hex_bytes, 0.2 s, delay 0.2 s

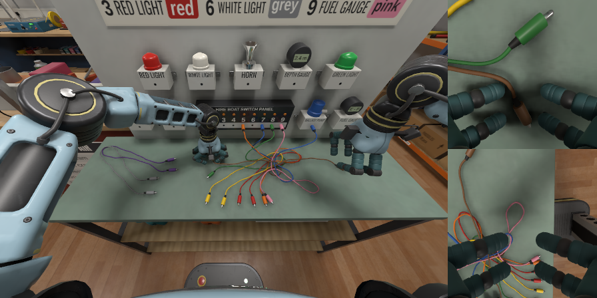R 319 329 242, 0 100 -1, -8 -1 -100, 26, tips 19 -21 109, 19 21 109, -19 21 109, -19 -21 109. L -55 504 384, 0 100 -3, -99 0 -16, 34, tips 19 25 110, 19 -25 110, -19 -25 110, -19 25 110. Base. Head 0 48. Camera 503, 0 75 67, 100 0 0

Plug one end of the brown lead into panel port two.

800800800800800800C5A80080080080080080080080080080080080082C7F081682B8C46CDCE68007DD80780082380780082B8038007D7804800800800800800
